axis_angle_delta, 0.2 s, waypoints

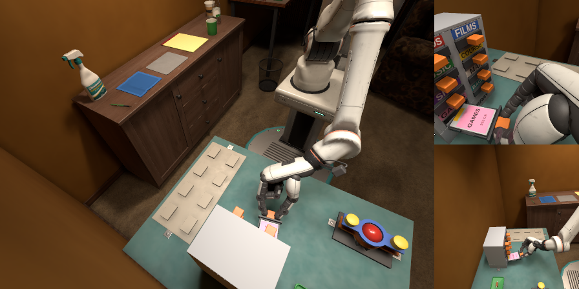R 675 151 72, 58 20 -79, 32 -95 -1, 7, tips 22 46 176, 22 85 177, 10 64 89, -15 61 80, -31 59 72. Base. Camera 939 200 719, -46 -43 -78, -61 79 -7

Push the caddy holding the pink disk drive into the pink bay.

position: 0.5 0.1 0.1; rotation: -0.01 0.01 -1.00 4.5; gripper: 0.0; thumb: 0.2 2.2 -0.7; index: 0.3 -2.2 -0.8; middle: 0.0 0.0 0.0; ring: 0.0 0.0 0.0; little: 0.1 0.0 0.0
base: 0.0 0.0 0.0
